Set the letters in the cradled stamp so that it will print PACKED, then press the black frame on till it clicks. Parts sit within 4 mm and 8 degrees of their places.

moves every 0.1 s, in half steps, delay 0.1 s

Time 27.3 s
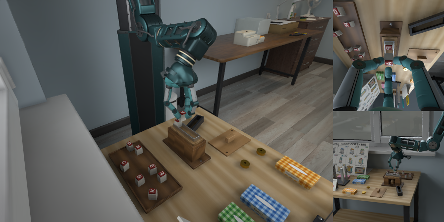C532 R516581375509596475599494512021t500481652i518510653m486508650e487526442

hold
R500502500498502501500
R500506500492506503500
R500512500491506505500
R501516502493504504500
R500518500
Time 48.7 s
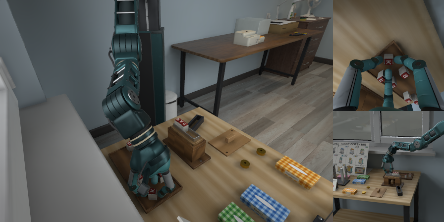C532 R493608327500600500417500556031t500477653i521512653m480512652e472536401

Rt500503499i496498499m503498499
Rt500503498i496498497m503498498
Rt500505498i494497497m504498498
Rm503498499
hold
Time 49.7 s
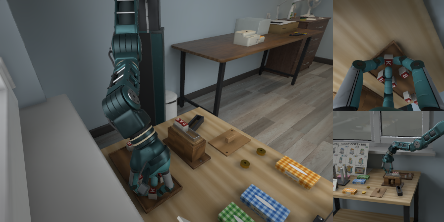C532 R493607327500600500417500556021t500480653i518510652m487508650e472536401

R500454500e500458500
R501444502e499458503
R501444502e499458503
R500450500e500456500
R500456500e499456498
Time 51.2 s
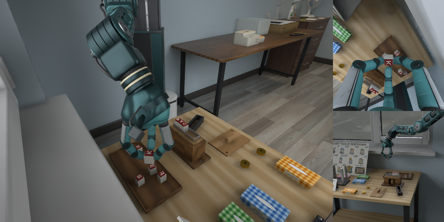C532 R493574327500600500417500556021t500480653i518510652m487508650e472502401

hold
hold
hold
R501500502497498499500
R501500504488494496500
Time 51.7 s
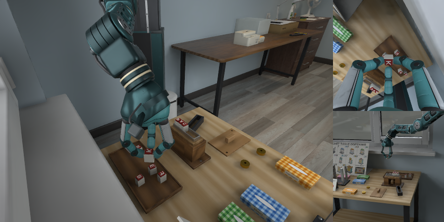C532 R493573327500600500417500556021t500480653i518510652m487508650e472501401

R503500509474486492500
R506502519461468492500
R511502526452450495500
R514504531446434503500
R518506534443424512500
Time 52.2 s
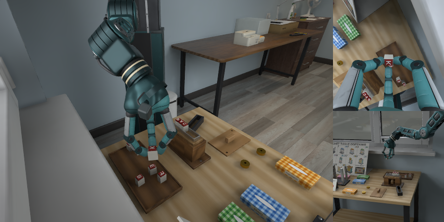C532 R494573329508597476408516535021t500480653i518510652m487508650e469515415

R522506535447420524500
R525506536450420533500
R525506536452420541500
R525506538456422546500
R525506536461424553500
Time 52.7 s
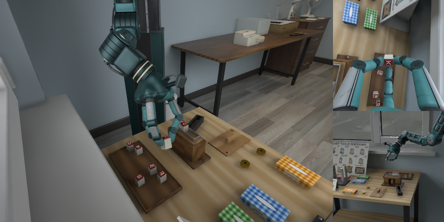C532 R500574338517580443407493463021t500480653i518510652m487508650e469524430

R525506536464426558500
R525506536468428563500
R526506536471430566500
R526506536478430568500
R526504536483430569500
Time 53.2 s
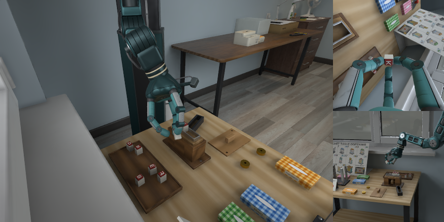C532 R507576347520570432465440428021t500480653i518510652m487508650e473527438

R525504536490430571500
R525506536494430571500
R526504534502428571500
R525504532508426569500
R525506530516426566500
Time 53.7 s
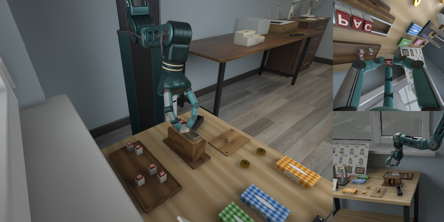C532 R513577356517577438551439439021t500480653i518510652m487508650e481527439

R525506530523424562500
R524506528531424557500
R521508527540428550500
R520508521543440541500
R516508516544452530500
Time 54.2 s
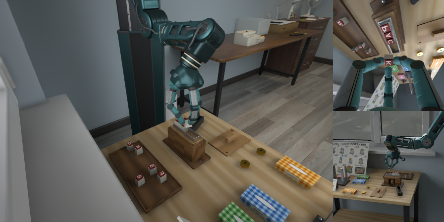C532 R519579365505594466598489485021t500480653i518510652m487508650e493521433

R509508508538468519500
R506506504530482513500
R503502501517494507500
hold
R498500501
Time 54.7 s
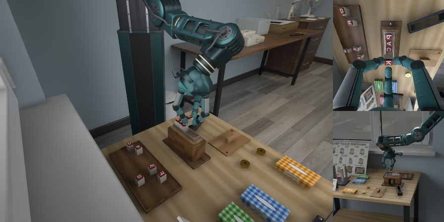C532 R521581368493600495599507511021t500480653i518510652m487508650e502511423

hold
hold
R500504500496500506500
R501510502492502509500
R503516501
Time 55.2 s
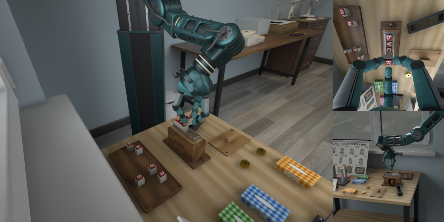C532 R521581368492600494599509510021t500480653i518510652m487508650e502510423

R501518502
R500518500
R500518500
R500514500
R500512500
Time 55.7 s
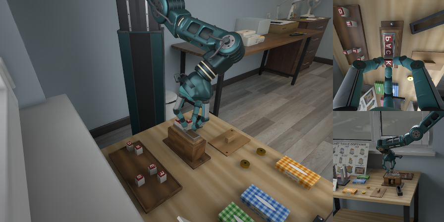C532 R521586368489599492599511509021t500480653i518510652m487508650e505508422

R503506501
R503502501
R498502501508500491500
R492506496513500483500
R491510497513500483500
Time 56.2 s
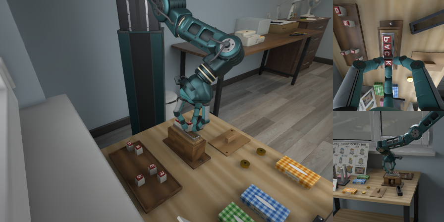C532 R522588368491599494599509509020t500480653i518510652m487508650e505508421

R493512498509500489500
R496508499
R499506503
R499504503
hold
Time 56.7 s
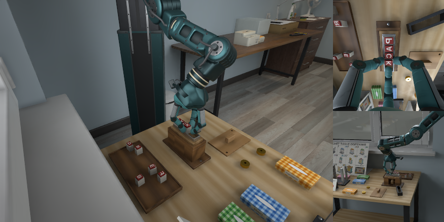C532 R520590368500600500600500510020t500481653i518510652m487508650e501509419

hold
Ri497498499
Rt500501500i499499500
Rt500499500i501500500
Rt500498500m499501500
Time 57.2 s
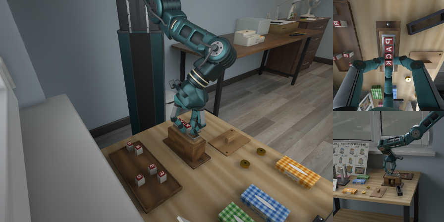C532 R520590368500600500600500510021t500480653i518511653m487508650e501508419

Rt500498500i502501500m498501500
Rt500497500i502501500m497502500
Ri503501500m497502500
Rt500498500i501501500
Rm497502501
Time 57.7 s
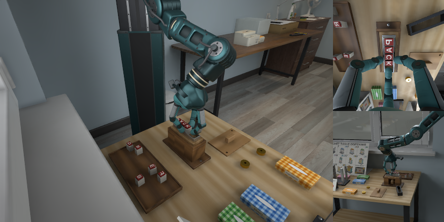C532 R520590368500600500600500510028t500477653i521512653m484509650e501509419

Rm497502502
Rm497502502
hold
hold
R500484500495500497500m499501500
R497466499488506496500
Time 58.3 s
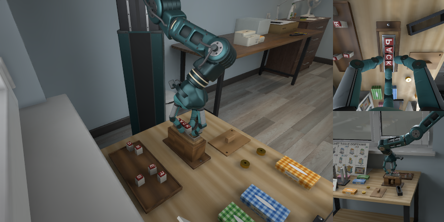C532 R520590368500600500600500510031t500476653i521512653m480511652e501509419

R492460496475520487500
R484462490464536480500
R476476485460554469500
R471488476462568460500
R467502471472576454500
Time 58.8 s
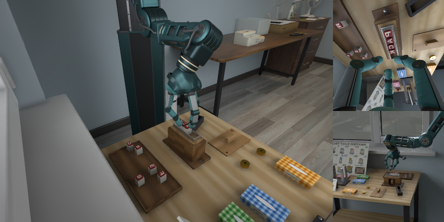C532 R517581365513595472597482482032t500476653i521512653m479512652e491521431

R468512466482578453500
R469518464492578450500
R467522464497576446500
R465526465503574444500
R467530464505572444500
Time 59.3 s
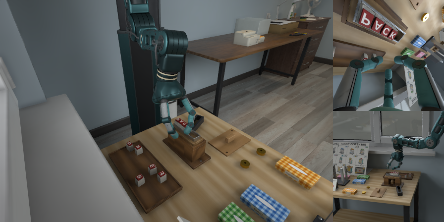C532 R509585355523582448548444433032t500476653i521512653m479512652e480525435

R469532464508570442500
R468536466512568441500
R470536466515564442500
R472536467516560446500
R476534472519552456500
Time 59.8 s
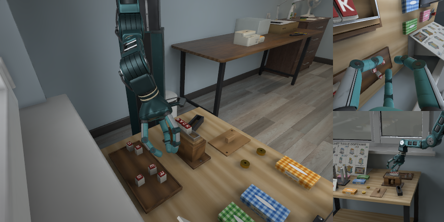C532 R501593346528574439472446421032t500476653i521512653m479512652e472525431

R480530477518542465500
R486524484518528477500
R492520490515516487500
R496510495509508495500
hold
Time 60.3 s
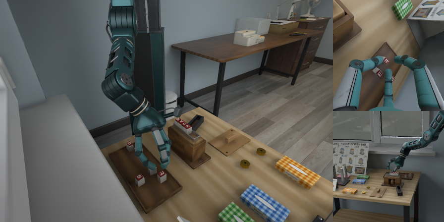C532 R497600341528576442439468428032t500476653i521512653m479512652e468519421

hold
hold
R499496503
R492490503
R483486506
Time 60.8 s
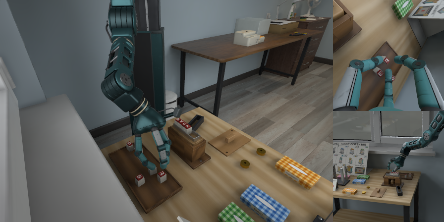C532 R497600342528577442439468428032t500476653i521512653m479512652e468519420

R478486509
R477502512
R480518509
R487530504
R494532500
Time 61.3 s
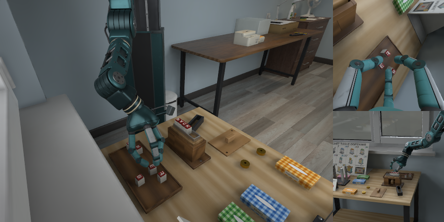C532 R492600344528577442439468428032t500476653i521512653m479512652e465521424

R499530498
R500524500
R500514500
hold
hold
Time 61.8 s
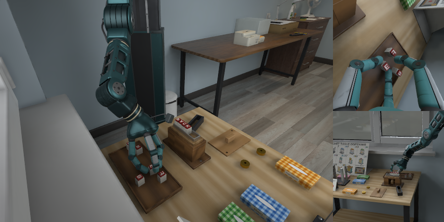C532 R491606344528577442439468428032t500476653i521512653m479512652e465517417

hold
Rt500504500i497498500m502499500
Rt500505500i495497500m504498500
hold
Rt500504498i495497498m505497498
R500498500t500504498
R503482501t500505498i496498498m506497498
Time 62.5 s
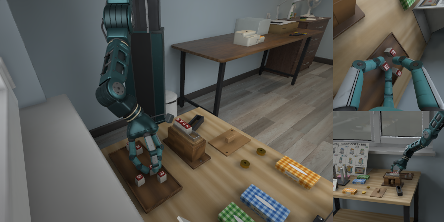C532 R491606344528577442439468428024t500480653i516509653m481511653e465517417

R508462504
R527444517498496501500
R548434531497492503500
R572432546497488505500
R589434553497486505500
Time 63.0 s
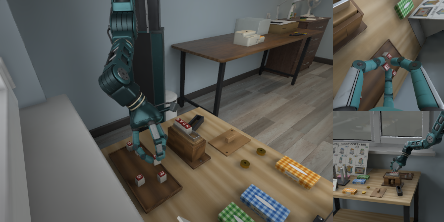C532 R496596347529577443441467426020t500481653i513507651m482510653e467524429

R597444557497486505500
R594454555495486504500
R581466549497486503500
R568478541497488503500
R548496531499492503500
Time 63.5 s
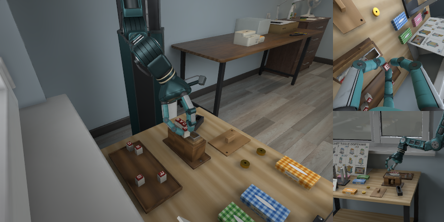C532 R519583360531577444451462421020t500481653i513507651m482510653e473529442

R532508519498494501500
R515506508
R505502503
hold
hold
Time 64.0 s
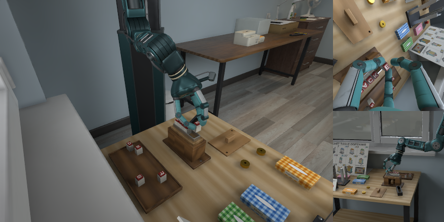C532 R527583365533576444455461420020t500481653i513507651m482510653e475529444

R494496502499500503500
R487494504497500503500
R483492506496500506500
R483494506494500506500
R491502503
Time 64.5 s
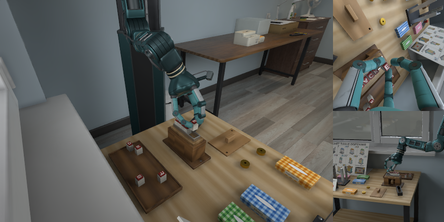C532 R524581366531576443457458420020t500481653i513507651m482510653e474530446

R497514503
R500520500
R502520499
R502516499
R500510500
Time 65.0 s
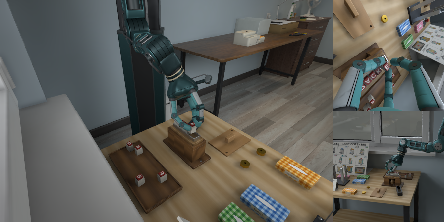C532 R523585366530576442457456421020t500481653i513507651m482510653e474530447

R501506502
R501502502502500499500
R498504501508500491500
R494506496513500483500
R492508496513500483500
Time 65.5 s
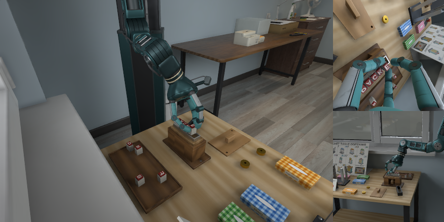C532 R523586366533576444455460420020t500481652i513507651m482510653e474530446

R495510497509500489500
R496510501
R499508503
R499504503
hold
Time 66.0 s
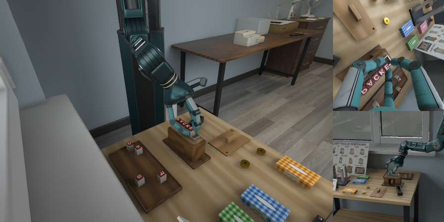C532 R522589366538576448453468418020t500481653i513507651m482510653e473530444

hold
hold
Rt500502500m503498499
Rt500499500m501500500
Ri501501500m499501500
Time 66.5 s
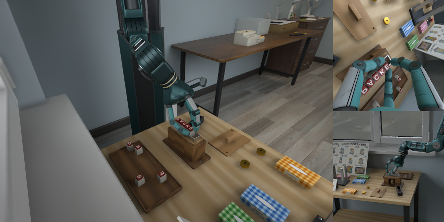C532 R522589366538576448453468418020t500480653i513507651m482511653e473530444

Rt500499499i502501500m498501500
Rt500498499i503502500
Rt500497500i503502500m497502500
Rt500497500i503502500
Ri504502501m499501500
Ri504502501
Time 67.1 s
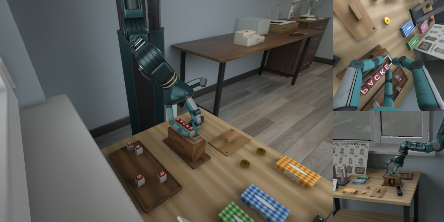C532 R522589366538577448453468418028t500477652i516509651m479512653e473530444

hold
Ri502501501m501499499
Ri502501501
hold
R500490500497500499500
R498472501493498498500
R484458501482490504500
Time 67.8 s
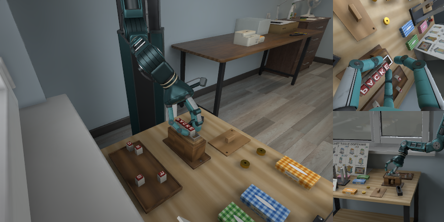C532 R522588366538576448453467418031t500476652i520512652m479512652e473530444

R463454502468478513500
R440466503462464525500
R423482502464454537500
R414498501471446547500
R411512500479442551500
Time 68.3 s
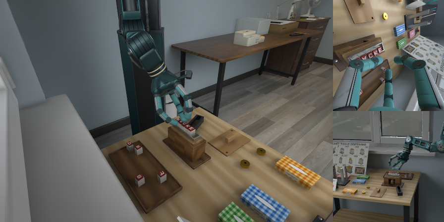C532 R511579367541568439480442421031t500476652i521512652m479512652e469532452

R415518497488440552500
R417522498496440552500
R419524497506438551500
R421526497516436547500
R427528495526434542500
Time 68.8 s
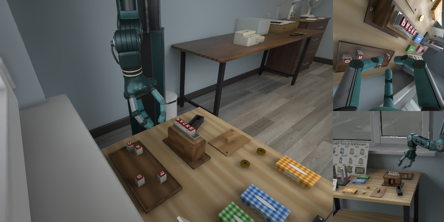C532 R489584367538581455547441434031t500476652i521512652m479512652e468531447

R433528495535436537500
R443526493539442529500
R454522494541452522500
R467516496537464517500
R480510498529476511500
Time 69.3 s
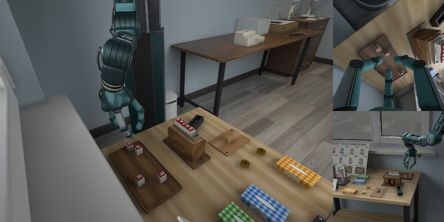C532 R473591367526597499588476460031t500476652i521512652m479512652e469522426

R491506499521488506500
R497504499509496503500
R500500500
hold
hold
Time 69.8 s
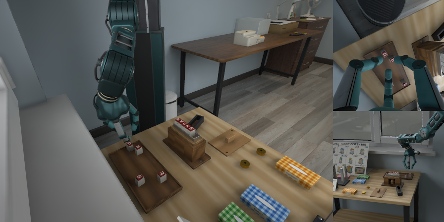C532 R470593368520596518594487467031t500476652i521512652m479512652e470515415

R501506502
R500518500e500516500
R500534500e500534500
R500542500e500544500
R500536500e500540500
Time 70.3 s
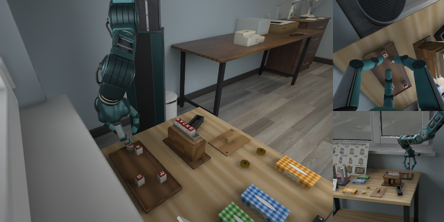C532 R470596368520597517594487467031t500476652i521512652m479512652e470518415

R499522498e500526500
hold
hold
hold
R501500502
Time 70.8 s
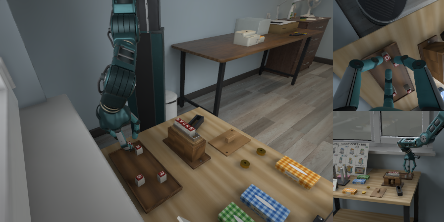C532 R470601368520597517594487467031t500476652i521512652m479512652e470523415

hold
R502500506
R504500511
R506508517501502502500
R506518519
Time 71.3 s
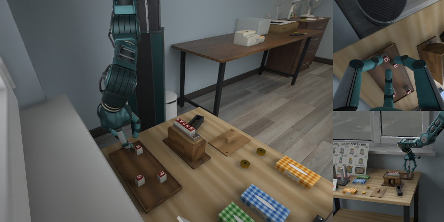C532 R470601369520597517593487467031t500476652i521512652m479512652e470524416

R505526515
R504528505
R502520499
hold
hold
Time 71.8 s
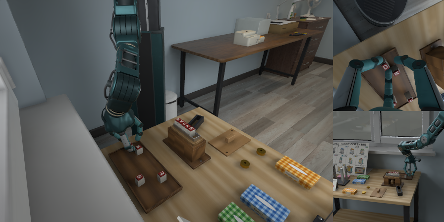C532 R471607371519597517593487466031t500476652i521512652m479512652e471525417

R500500500
hold
hold
R500500500t500505500i496498500m504498500
hold
hold
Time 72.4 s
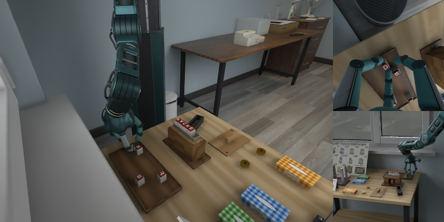C532 R471607371519597517593487466028t500478652i519511652m481511652e471525417

Rt500502499i497498499m503498499
Rt500502498i497498498m504498498
Rt500504498i496498498m505497498
R500490500497500499500t500504499
R500472500492502496500
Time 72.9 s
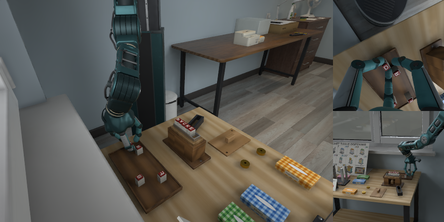C532 R471607371519597517593487466022t500480652i514508651m482510652e471525417

R504460501483508493500
R511454503470514491500
R520452504460522486500
R535450503451532480500
R546450500449542475500
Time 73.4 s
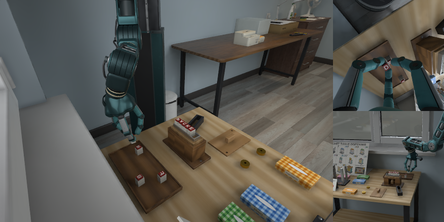C532 R475596371528596491587471460021t500480652i513508650m482510652e469534432

R556452498452550469500
R564458496459552465500
R572464495468552460500
R577468491475552458500
R581472490486552456500
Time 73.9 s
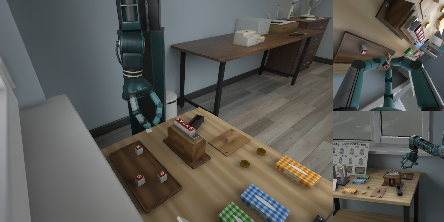C532 R491584369536574444552434446021t500480652i513508650m482510652e468541454

R585476489498552456500
R589478488512552458500
R589482488523550461500
R588488486536550467500
R585494484547548476500
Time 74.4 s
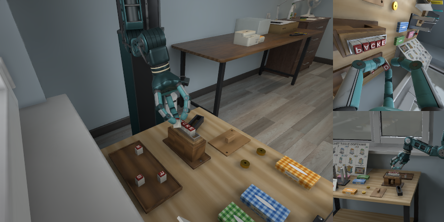C532 R513579365531566432497429430021t500480652i513508650m482510652e471541454

R579500484554546486500
R567508486559542495500
R551514488556534503500
R533516491549524507500
R518516496539514508500
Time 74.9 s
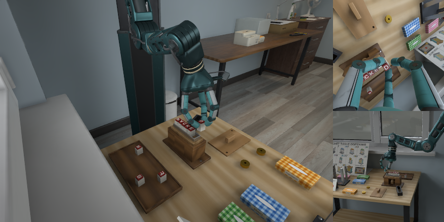C532 R530581363514591460463468413021t500480652i513508650m482510652e484531431

R508514497526506508500
R502508499514502504500
hold
R498500501500500500500
hold
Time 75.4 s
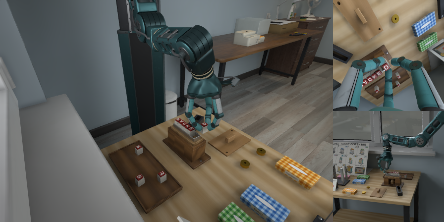C532 R532583363509596475460481410021t500480652i513508650m482510652e490523420

hold
R489498499499500503500
R479494499498502507500
R472492499499502509500
R474494498499502509500
